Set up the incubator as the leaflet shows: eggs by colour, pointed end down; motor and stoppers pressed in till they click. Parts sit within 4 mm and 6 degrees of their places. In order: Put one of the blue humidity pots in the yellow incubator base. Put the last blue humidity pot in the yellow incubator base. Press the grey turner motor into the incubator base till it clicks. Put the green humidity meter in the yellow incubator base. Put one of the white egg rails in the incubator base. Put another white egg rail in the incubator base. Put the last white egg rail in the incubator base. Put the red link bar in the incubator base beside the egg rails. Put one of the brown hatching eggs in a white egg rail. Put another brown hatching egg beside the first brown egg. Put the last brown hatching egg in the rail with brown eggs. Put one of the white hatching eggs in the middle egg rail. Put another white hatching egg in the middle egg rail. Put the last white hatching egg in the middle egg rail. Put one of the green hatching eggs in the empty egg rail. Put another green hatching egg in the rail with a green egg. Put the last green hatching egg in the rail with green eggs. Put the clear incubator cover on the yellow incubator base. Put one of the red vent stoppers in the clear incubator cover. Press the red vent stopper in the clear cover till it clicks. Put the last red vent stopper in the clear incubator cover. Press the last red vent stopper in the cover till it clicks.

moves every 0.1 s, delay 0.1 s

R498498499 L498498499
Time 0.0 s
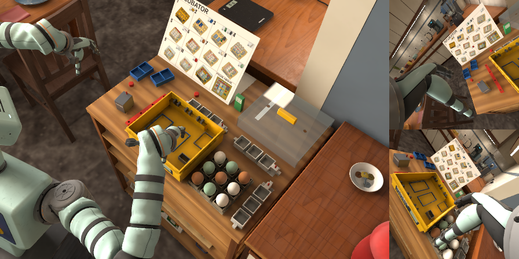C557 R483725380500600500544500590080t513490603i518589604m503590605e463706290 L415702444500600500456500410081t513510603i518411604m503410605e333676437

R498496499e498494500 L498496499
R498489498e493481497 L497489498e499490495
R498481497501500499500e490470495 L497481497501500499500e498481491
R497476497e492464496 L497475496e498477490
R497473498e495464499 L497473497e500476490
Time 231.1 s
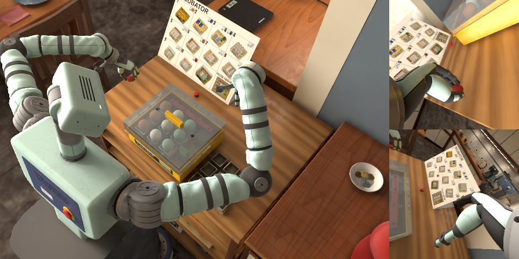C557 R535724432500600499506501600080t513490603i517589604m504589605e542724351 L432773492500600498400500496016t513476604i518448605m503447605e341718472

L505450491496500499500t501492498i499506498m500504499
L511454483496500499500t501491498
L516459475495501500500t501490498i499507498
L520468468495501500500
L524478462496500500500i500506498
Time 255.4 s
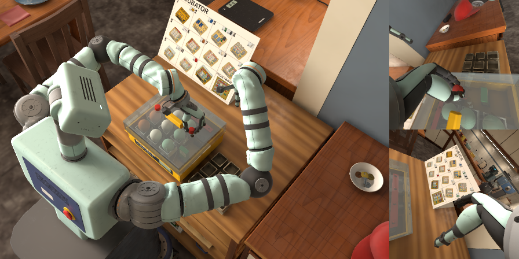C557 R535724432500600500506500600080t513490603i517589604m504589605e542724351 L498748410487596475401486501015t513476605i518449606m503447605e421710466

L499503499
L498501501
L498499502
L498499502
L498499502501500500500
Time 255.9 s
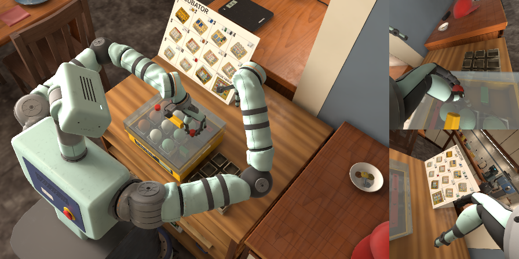C557 R535724432500600500506500600080t513490603i517589604m504589605e542724351 L498751410486596476401485501015t513476605i518449606m503447605e422711465

L499499499507500500500
L499499497513500500500
L499500495516500501500
L499501494515500501500
L499500497510500500500
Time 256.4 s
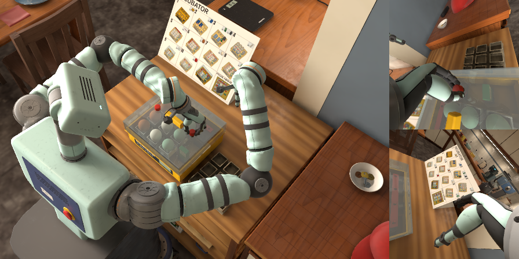C557 R535724432500600500506500600080t513490603i517589604m504589605e542724351 L498751410485598492401485498015t513476605i518449606m503447605e425705462

hold
hold
hold
hold
hold
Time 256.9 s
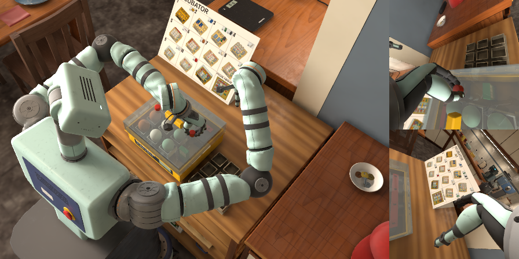C557 R535724432500600500506500600080t513490603i517589604m504589605e542724351 L498751409485599500401485497015t513476605i518449606m503447605e427702459

hold
hold
hold
hold
hold
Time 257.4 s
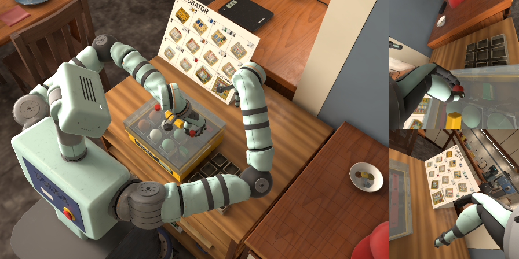C557 R535724432500600500506500600080t513490603i517589604m504589605e542724351 L498751409485599500401485497015t513476605i518449606m503447605e427702459

hold
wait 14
Lt501492497i500504498m500502499
hold
hold
Lt501494499i499503499
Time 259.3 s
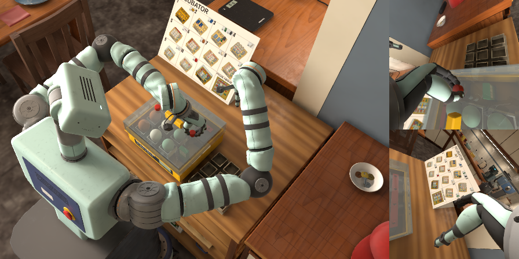C557 R535724432500600500506500600080t513490603i517589604m504589605e542724351 L498752409485599500401485497015t513476604i518449605m503447605e427702459

Lt500498500i500501500m500501500
Lt500501500i500500501m500499500
Lt500501500i500499500
Lt500502500i500498500m500498500
Lt500503500i500497499m500497500
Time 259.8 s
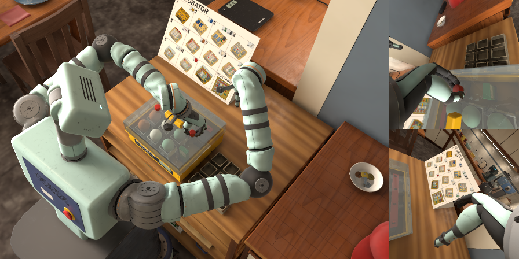C557 R535724432500600500506500600080t513490603i517589604m504589605e542724351 L498751409485599500401485497018t513478604i518448606m503446606e427702459

Lt500506500i500493500m500493500
Li500493500
Lt500502500m500496500
hold
hold
L499495500
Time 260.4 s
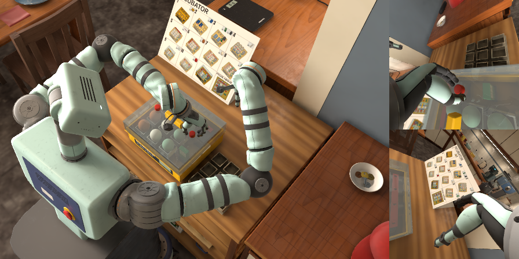C557 R535724432500600500506500600080t513490603i517589604m504589605e542724351 L498751409485599500401485497031t513483604i518440605m503439606e427702459

L498491499
L497491499500500497500
L496493499500500493500
L495494499500500490500
L495495499500500489500
